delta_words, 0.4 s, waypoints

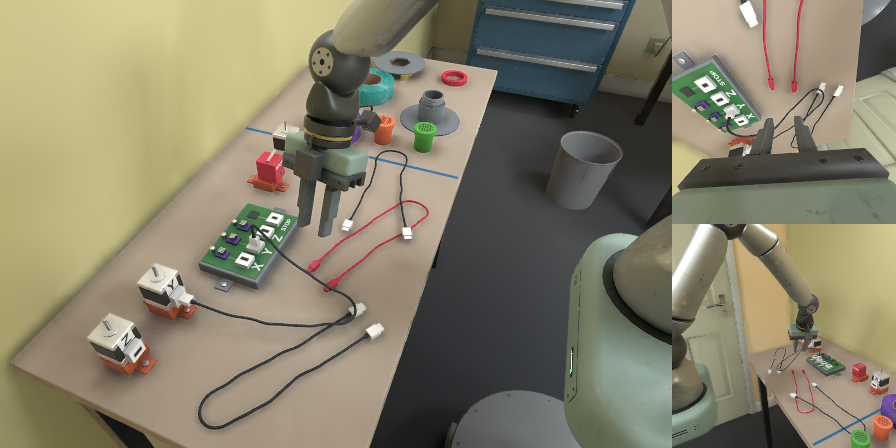R -33 461 473, -16 93 -32, 79 -8 -61, 29. Camera 578, 0 70 71, 100 1 0

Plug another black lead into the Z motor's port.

R right 63 down 41 near 54 tipaway 17 cw 12 tipright 14
